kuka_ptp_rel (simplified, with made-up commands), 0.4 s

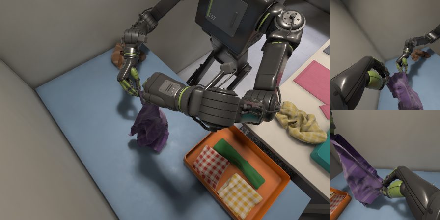R joints 37 24 -35 104 46 -55 57, 545 -5 211, 4 77 -64, 100 2 9, 0, tips 16 39 125, 24 49 125, 8 48 126, -10 43 56, -22 42 51. L joints 75 26 -27 67 94 -95 -34, 562 137 394, -4 -35 -94, -30 90 -32, 0, tips 16 -42 122, 23 -56 124, 6 -54 124, -10 -43 56, -22 -42 51. Torso joints 440. Base. Camera 745 349 830, -34 -32 -88, -76 65 5

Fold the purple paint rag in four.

R: PTP_REL {A1 5.73, A2 3.69, A3 -0.27, A4 1.50, A5 0.78, A6 -7.47, A7 -1.91}
R: GRIP(0.3)
L: PTP_REL {A1 -3.32, A2 2.21, A3 0.15, A4 6.76, A5 -4.15, A6 5.47, A7 11.74}
